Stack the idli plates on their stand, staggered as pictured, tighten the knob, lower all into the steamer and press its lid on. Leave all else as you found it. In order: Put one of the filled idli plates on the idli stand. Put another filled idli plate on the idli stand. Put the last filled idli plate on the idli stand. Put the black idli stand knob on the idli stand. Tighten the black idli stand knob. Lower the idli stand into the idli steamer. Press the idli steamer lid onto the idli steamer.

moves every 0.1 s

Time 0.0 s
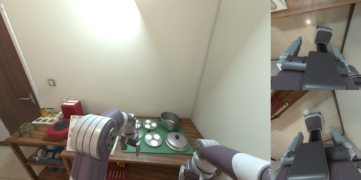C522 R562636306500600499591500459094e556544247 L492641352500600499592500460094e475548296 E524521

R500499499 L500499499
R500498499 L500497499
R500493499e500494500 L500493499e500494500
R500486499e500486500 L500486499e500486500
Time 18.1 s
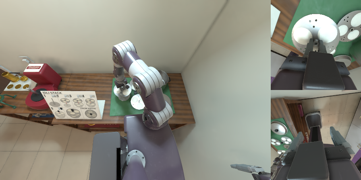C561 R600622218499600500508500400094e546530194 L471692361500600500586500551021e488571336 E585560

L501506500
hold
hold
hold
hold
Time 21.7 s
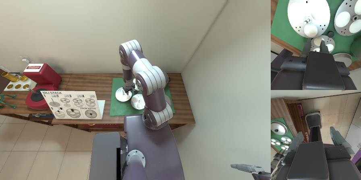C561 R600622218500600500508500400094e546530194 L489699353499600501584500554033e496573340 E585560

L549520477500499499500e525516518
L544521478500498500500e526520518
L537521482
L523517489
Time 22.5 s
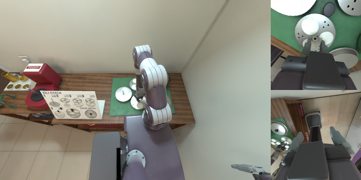C561 R600622218499600500508500400094e545530194 L510712343500600500583500556033e509585349 E585560

hold
hold
L500504499
L499509498
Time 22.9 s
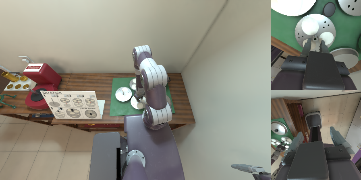C561 R600622218499600500508500400094e545530194 L510712343500600500583500556033e508586349 E585560

L499515498
L499518498
L499515499
L500508499
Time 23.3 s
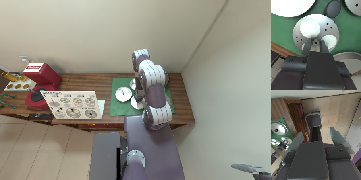C561 R600622218499600500508500400094e545530194 L509719343500600500583500555033e507593350 E585560

L500503499
hold
hold
L500499499500500500467
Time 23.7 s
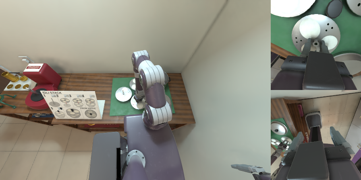C561 R600622218499600500508500400094e545530194 L509720343500600500583500556032e507594351 E585560

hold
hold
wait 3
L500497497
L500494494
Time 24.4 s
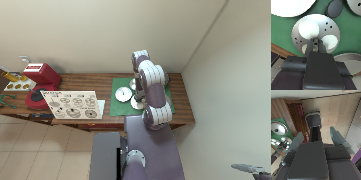C561 R600622218499600500508500400094e545530194 L509720342500600500583500555020e507594350 E585560

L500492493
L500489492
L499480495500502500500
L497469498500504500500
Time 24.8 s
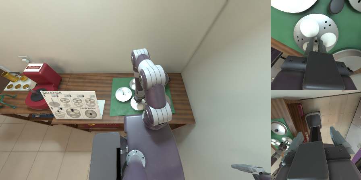C561 R600622217499600500508500400094e545530194 L509715340500600501584500555020e506589349 E585560

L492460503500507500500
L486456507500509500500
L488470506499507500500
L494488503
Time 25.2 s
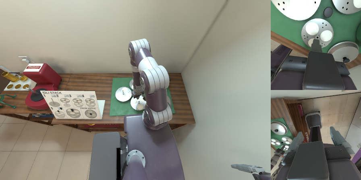C561 R600622218499600500508500400094e546530194 L505700342500600501589500546000e504573343 E585560

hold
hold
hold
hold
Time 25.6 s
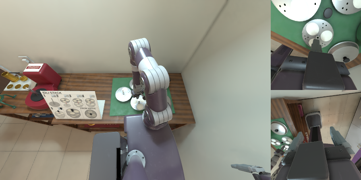C561 R600622218499600500508500400094e545530194 L504699342500600500589500545000e504572342 E585560

L500499499500500500533
L500499499
hold
hold
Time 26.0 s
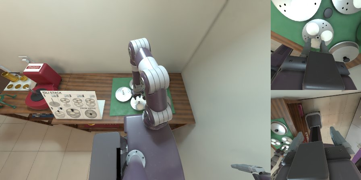C561 R600622218499600500508500400094e546530194 L504699343500600500589500545033e504572342 E585560

L500498499
L501494499
L502491498
L507497496500499500500
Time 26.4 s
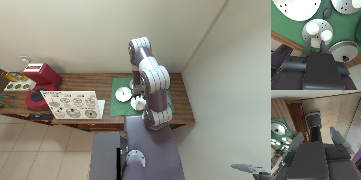C561 R600622218499600500508500400094e546530194 L505697342500600500589500545033e505570341 E585560

L512507494500498500500
L512523494500498500500
L509532496500498500500
L504530498501498500500
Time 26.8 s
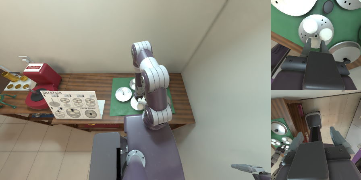C561 R599622218499600500508500400094e545530194 L508704341500600500588500548033e507579346 E585560

L501521498
L500510498
L500503499500499500500
hold
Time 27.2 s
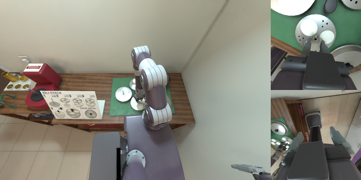C561 R600622218499600500508500400094e546530194 L509712340500600500587500549033e507585348 E585560

L501500499500500500500
hold
L500499499
hold
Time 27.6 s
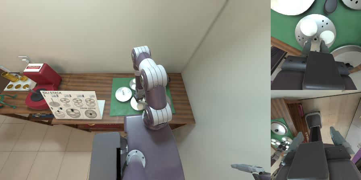C561 R600622218499600500508500400094e545530194 L509712340500600500587500549033e507585348 E585560

hold
hold
L499499498
hold
L500499499
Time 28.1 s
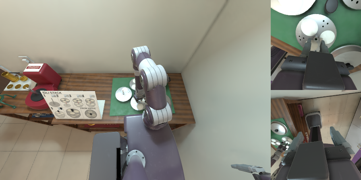C561 R600622218499600500508500400094e545530194 L509712340500600500587500549033e506585348 E585560

hold
hold
L500502499
L500507499
L500512499
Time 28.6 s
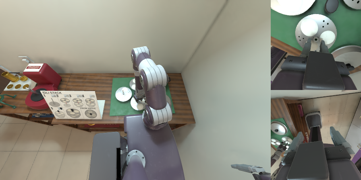C561 R600622218499600500508500400094e545530194 L509713340500600500587500549033e506587348 E585560

L500516499
L501515499
L501510499
L500504499
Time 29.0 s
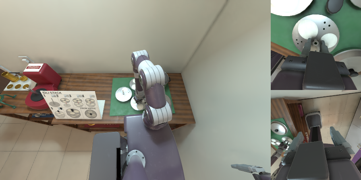C561 R600622218499600500508500400094e545530194 L509719340500600500587500549033e506593350 E585560

hold
hold
L500499500501500500467
hold
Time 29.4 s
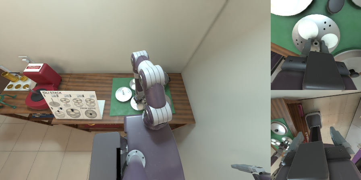C561 R600622218499600500508500400094e545530194 L509720340500600500587500549026e506594350 E585560

hold
hold
hold
hold
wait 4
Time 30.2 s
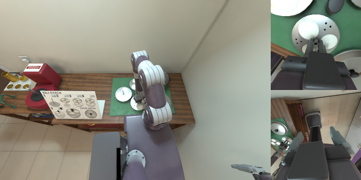C561 R600622218499600500508500400094e545530194 L509720340500600501587500549020e506594350 E585560

L501492500500501500500
L500482500500502500500
L497467501500504500500
L493454502500506500500
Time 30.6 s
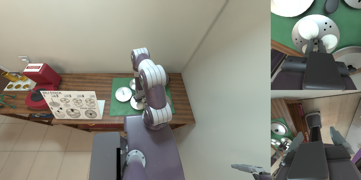C561 R600622217499600499508500400094e545530194 L508713340500600501589500546020e506586347 E585560

L485449507499508500500
L478453511499509500500
L478467511500507500500
Re499500500 L482481510500505500500e490484494
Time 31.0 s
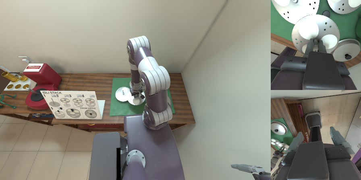C561 R600622218499600500508500400094e545530194 L502695344500600500593500537020e503567339 E585560

Re500501500 L485489509500504500500e489491503
Re500501500 L485490508500503500500e488492506
Re500501500 L485489508500503500500e487491506
L484489507500503500500
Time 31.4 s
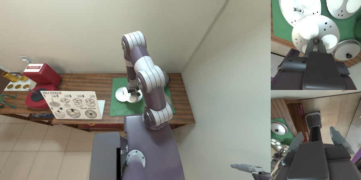C561 R600622218499600500508500400094e545531194 L495691348500600500595500531020e497564341 E585560

L480491510500503500500
L476491513500503500500
L474491514501503500500
L471493515501504500500
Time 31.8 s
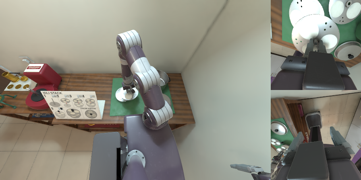C561 R600623217499600500508500400094e545531194 L487688353501600500596500527020e493563339 E585560

L465496519500506500500
L465499519500507501500
L475504513501507501500
L488507506501505501500
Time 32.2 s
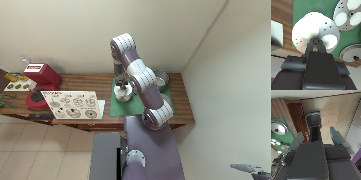C561 R600622218499600500508500400094e546531194 L472688361501600500599499517020e487566338 E585560

L497505501
hold
L501499499
hold
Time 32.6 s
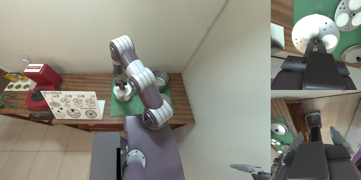C561 R600623217499600500508500400094e545531194 L471690361500600500599500515020e486568339 E585560

hold
L501502499
L501506498
L501507498
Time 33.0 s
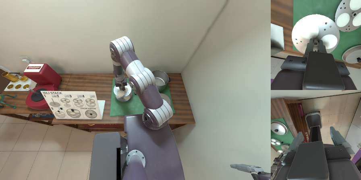C561 R600622217499600500508500400094e546531194 L471692361500600500599500515020e486569340 E585560

L501506499
L501503499
hold
hold
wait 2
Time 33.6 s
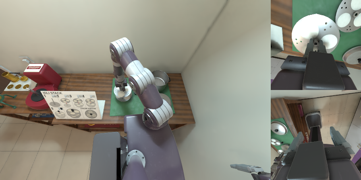C561 R600622217499600500508500400094e546531194 L471694361500600500599500515020e485571340 E585560

L501504499
L501511499
L501520499
L501526499
